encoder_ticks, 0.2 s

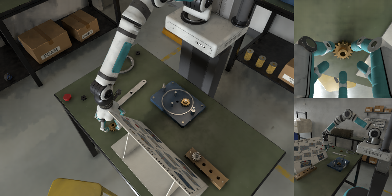R joints -6 56 79 0 45 -52, 685 68 916, 0 0 -100, 53 85 0, 60, tips 0 -38 146, 36 -12 146, 22 31 147, -22 31 147, -36 -12 146. Torso joints 795. Base. Camera 901 598 1839, -38 -45 -81, -74 67 -3
1978,2683,2951,2047,2555,1458,60,0,-38,146,36,-12,146,22,31,147,-22,31,147,-36,-12,146,795,0,0,2048

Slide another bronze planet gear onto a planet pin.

1978,2695,2946,2048,2549,1458,60,0,-38,146,37,-11,146,22,31,146,-23,31,146,-36,-11,146,795,0,0,2048
